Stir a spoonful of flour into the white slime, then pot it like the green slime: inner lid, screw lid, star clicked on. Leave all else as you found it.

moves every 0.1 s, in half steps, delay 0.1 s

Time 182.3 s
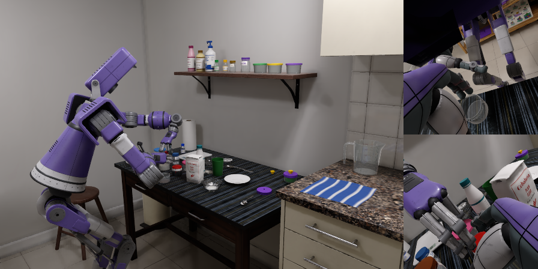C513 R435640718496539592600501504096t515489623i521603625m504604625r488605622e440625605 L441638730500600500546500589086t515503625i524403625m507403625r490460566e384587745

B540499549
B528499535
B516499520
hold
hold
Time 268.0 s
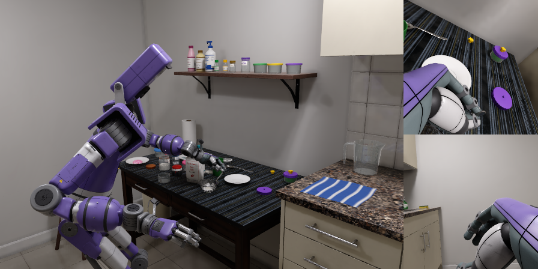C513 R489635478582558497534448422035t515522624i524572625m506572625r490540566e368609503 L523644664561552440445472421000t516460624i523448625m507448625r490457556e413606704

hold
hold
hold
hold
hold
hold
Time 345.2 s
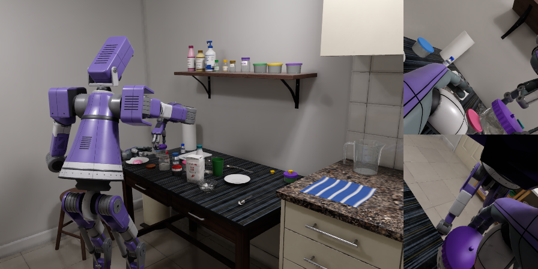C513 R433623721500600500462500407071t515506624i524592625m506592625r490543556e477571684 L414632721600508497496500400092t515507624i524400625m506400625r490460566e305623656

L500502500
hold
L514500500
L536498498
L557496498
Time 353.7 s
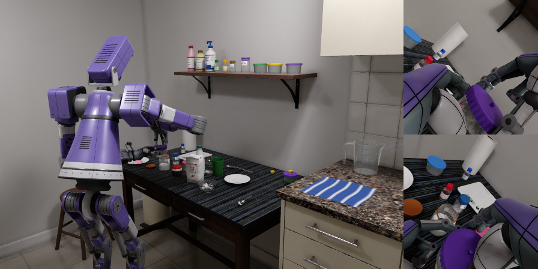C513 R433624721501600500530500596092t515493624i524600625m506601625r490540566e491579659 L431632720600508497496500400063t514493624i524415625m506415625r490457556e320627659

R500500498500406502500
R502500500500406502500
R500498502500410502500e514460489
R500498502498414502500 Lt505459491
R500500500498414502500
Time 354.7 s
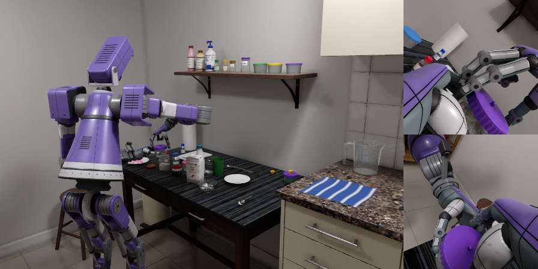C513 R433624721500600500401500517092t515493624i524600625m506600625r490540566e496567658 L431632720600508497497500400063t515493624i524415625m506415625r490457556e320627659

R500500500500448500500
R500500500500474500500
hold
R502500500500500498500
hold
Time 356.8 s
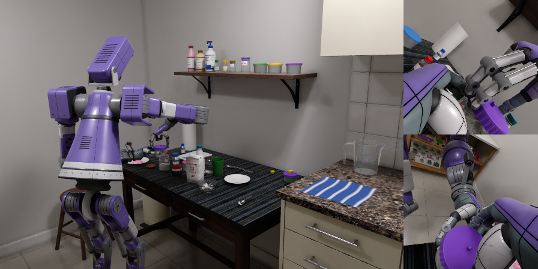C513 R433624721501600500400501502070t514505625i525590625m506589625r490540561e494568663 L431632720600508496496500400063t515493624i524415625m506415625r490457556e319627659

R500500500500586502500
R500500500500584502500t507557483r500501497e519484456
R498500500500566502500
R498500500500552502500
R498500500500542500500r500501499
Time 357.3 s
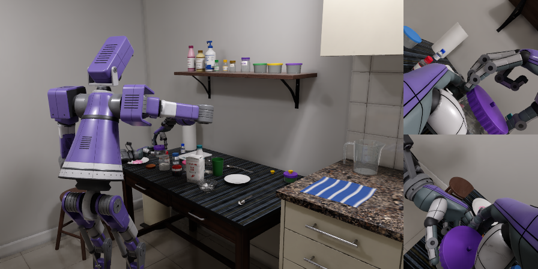C513 R433624721500600500425500566070t514504625i525590625m506589625r490541557e499565651 L431632720600508496496500400063t515493624i524415625m506415625r490457556e319627659

R498500500500534500500
R498500500500532500500
R500500500500532500500t508558483r500501499
R500500502500532502500
R500500502500532500500
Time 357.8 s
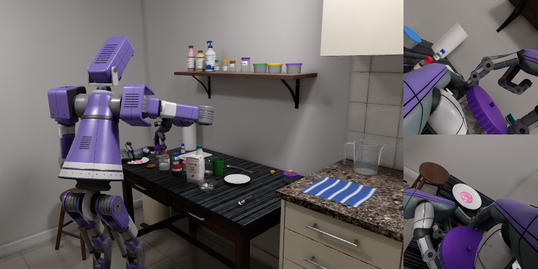C513 R433624721500600500449500586070t514504625i524590625m506589625r490542556e500566649 L431632720600508496496501400063t515493624i524415625m506415625r490457556e319627659

R498500500500532500500
R498500502502532500500
R498500502502530500500
R500500502500530500500e494508513
R500500502500532500500
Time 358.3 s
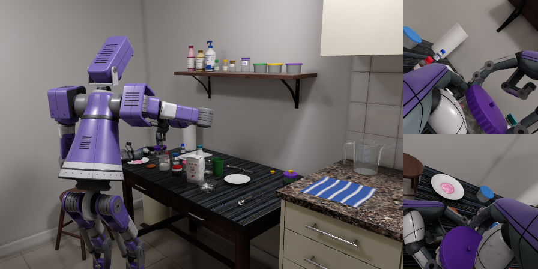C513 R433624721500600500475500597070t513504625i525589625m506589625r490543556e499569650 L431632721600508496496501400063t514492624i524415625m506415625r490457556e319627659

R500500502500534500500
R500500502500534500500 L502500498
R500502502500530500500t513558483
R503502504500524498500
R503500504500518498500t518558483i495469496 Lt506459491i497522497
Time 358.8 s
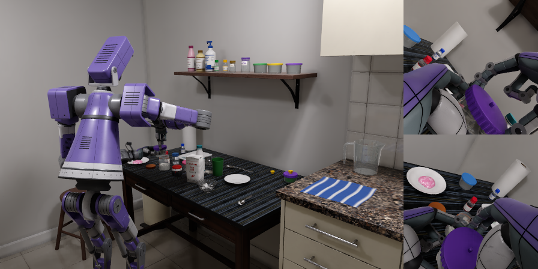C513 R433624720499600500502500600069t507504624i526588625m507589625r490543556e497572654 L431632721600508495495500400063t514492624i524415625m506414625r490457556e319627660

R500500500500496500500 L500500500500500500500
Rt520559482
Lt504456489i499526496m500525494
hold
hold
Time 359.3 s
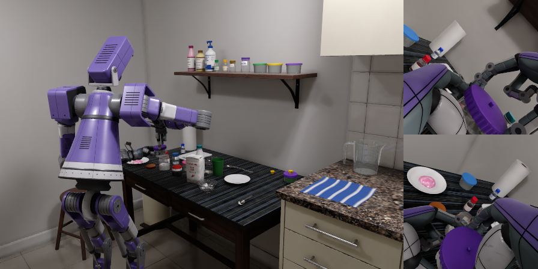C513 R433624720499600500499500600070t512504624i525589625m507589625r490543556e496572654 L431632720599508494494501400062t514492624i524415625m507414625r490457556e318626661

R500500500500502500500 Lt504459491i498524497m499523495
Rt516559482i495468495m498472494 Lt502476499i498511501m499511499r500501503
R500500500500502500500 Lt501501502i499494501m499494500r500503507
L502498500t502514500i499485500m499486499r500502506
Lt502516499i500484499m499485499r500501506
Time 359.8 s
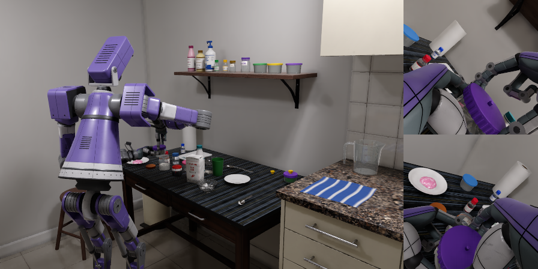C513 R433624720499600501498499600069t526504624i522590625m504586625r490543556e497572653 L431632720599508494494500400067t514493625i524412627m507412626r490459560e318626662

Rt496558483m502477494 Li500490498r500500505
Rt491558483 Lt500504499i500499499m500497499
Rt489558483 L496500501
Rt489558483 L478500500m500501500
L456502502
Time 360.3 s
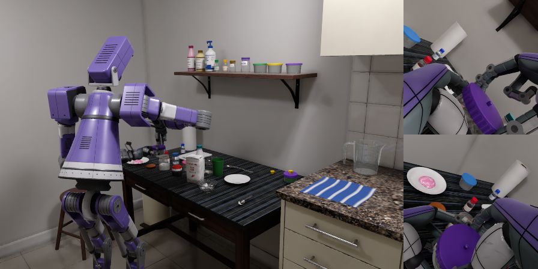C513 R433624720499600500499500600069t526504624i521590625m504586625r490543556e496572653 L430631721600508495495500400093t515507624i524400625m506399625r490460566e318626660

R500500500t494558483m502475494 L436502503
L427502502
Rt498557483i499467496m502473494 L438500503
L456500502
L478500502
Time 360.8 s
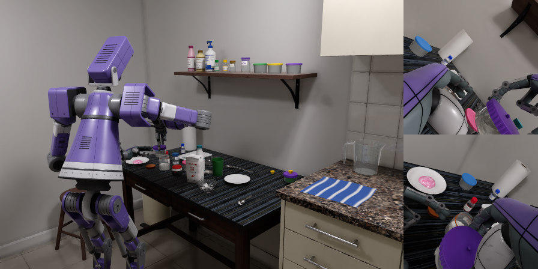C513 R433624720499600500500500600070t514505624i523590625m505589626r490543556e497572653 L414632721600508495495500400092t515507624i524400625m506400625r490460566e305623658

R500502498 L494500501
R503514491500492500500t507557483m500471492
R505528485500484500500
R510544476500476500500
R511556468500470500500
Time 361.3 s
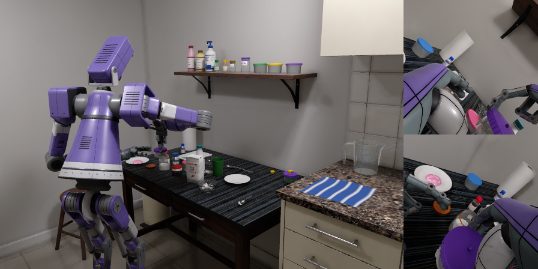C513 R433628718499600500491500600070t511505624i524590625m506589626r490543556e497573651 L412632721600508495495500400092t515507624i524400625m506400625r490460566e303622657

R512562463500466500500t509557483
R512562463500464500500
R513562467500466500500
R511560468500468500500
R508550474500476500500
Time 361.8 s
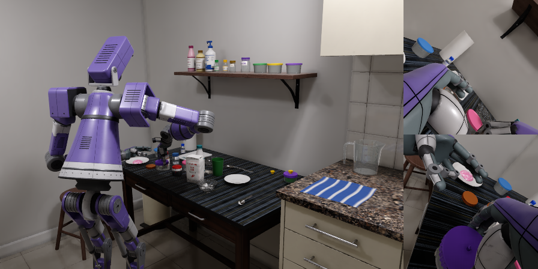C513 R436645709500600500460500592070t514505624i524590625m506589625r490543556e500572640 L412632721600508495495500400092t515507624i524400625m506400625r490460566e303622657

R507544481500484500500
R505536491500490500500e499504504
R501532496
R500528500500498500500
R500528498
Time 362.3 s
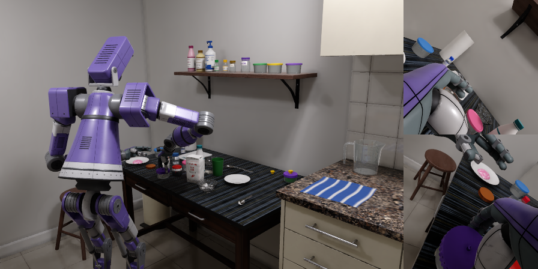C513 R438656705500600500450500586070t514505624i524590625m506589625r490543556e500574639 L412632721600508495495500400092t515507624i524400625m506400625r490460566e303623657

R500526498
R500524500t507557483i496467495m500471493
R500514500
R500506500
L500500500
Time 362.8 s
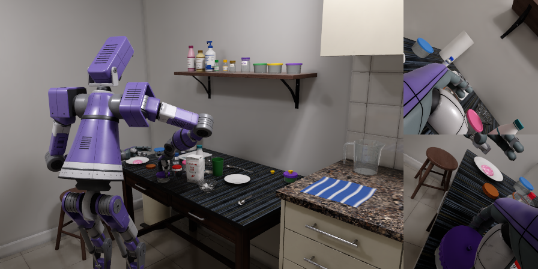C513 R438661705500600500449500586070t515504624i523590625m506589625r490543556e498577640 L412632721600508495495500400092t515507624i524400625m506400625r490460566e303622657

R500504500
R500500500
hold
hold
hold
R500500500
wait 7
Rt504556485i498469496m500473494 L498500500500498500500e495498505
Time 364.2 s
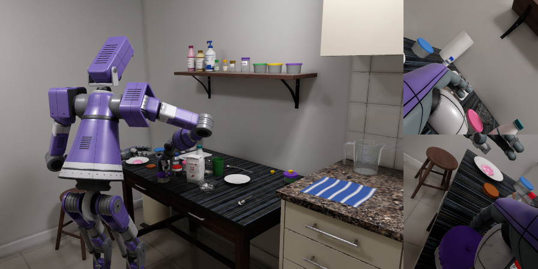C513 R438661705500600500449500586070t516504624i523590625m506589625r490543556e498577640 L412632721600508495495500400092t515507624i524400625m506400625r490460566e303623657

R500502500t501528498i499485500m500487499 L489500498498492502500e489496496
R500504500t500499500i499500500m500500501 L479498496497486505500e484496480
Ri499501500m500501500 L466498492493478509500e482494465
Rt500499500i500502500m500502500 L458500491492472512500e482494454
Ri500502500m500502500 L454498492492470512500
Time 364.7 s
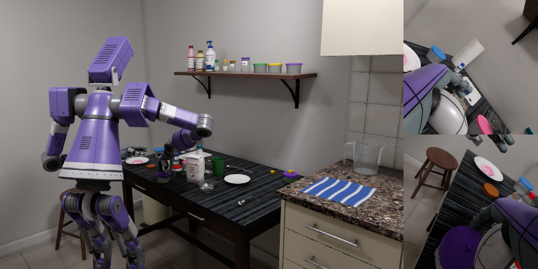C513 R438661705500600500449500586075t516501624i523592625m506590626r490543556e498577640 L406632721599514508509497400092t515507624i524400625m506400625r490460566e299621654

R500498500t500498500i500503500m500503500 L452498490492468514500
R500478500t500493499i500509500m501509500r500498504 L452498490492466514500
R496456501t500490499i500509500m501513499r500499505 L454498490492466512500
R482438499500508500500i500509499r500499505 L454498492492468512500e510496450
R464432504500514500500t500497500i500504499m500505499r500499506 L454498492492468514500e511496456
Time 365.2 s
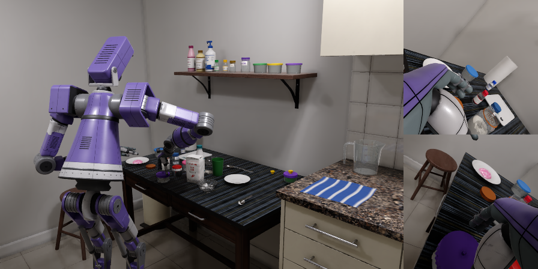C513 R437655705500600500450500587094t515493624i523602625m507602625r490541560e499575639 L393632719590527535539492408092t515507624i524400625m506400625r490460566e298620639

R451446533500516500500t500501501i501500500m500499500r500499505 L456498493492468514500e516498455
R444468564500516500500i500497501m500497501r500499504 L460500493494470511500e521500458
R446484586500514500500i500496501m500496501 L469500495495478509500e519500466
R453492593500512500500m500497500 L479500498497486505500e514500477
R464498596500510500500i500498500 L490500500498492502500e508500490
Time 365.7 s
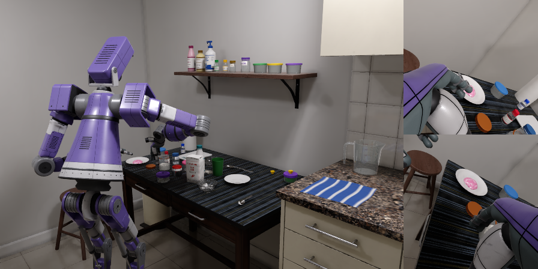C513 R424645720500600500463500593094t515493624i524601626m507601626r490540566e494580652 L382632718575538554561492421092t515507624i524400625m506400625r490460566e301619628

R470506599500508500500
R474514598500508500500
R476520597502508500500e446512566
R480526595502508500500
R483534592502508500500
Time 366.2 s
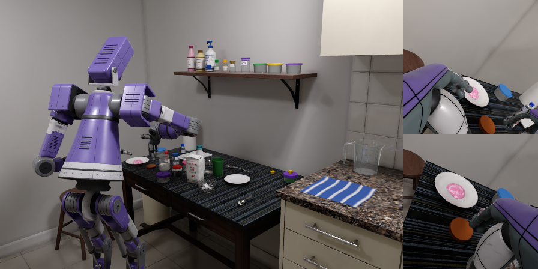C513 R416648746500600499471500596092t515493624i524600625m506600625r490540566e481585672 L381632718573539556563492423092t515507624i524400625m506400625r490460566e303619627

R487540590502508500500
R491542577502508500500
R494534558502508500500
R497524539
R499514520502502500500
